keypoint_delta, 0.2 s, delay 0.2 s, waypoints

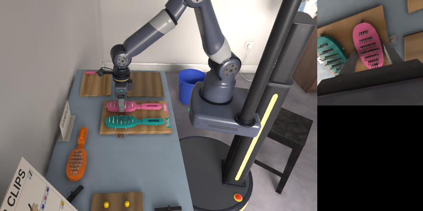R -105 681 834, 0 100 0, -9 0 100, 66. Base. Camera 717, 5 63 77, 100 -8 0

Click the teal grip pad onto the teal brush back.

R500476500501499500501499500 B500499500
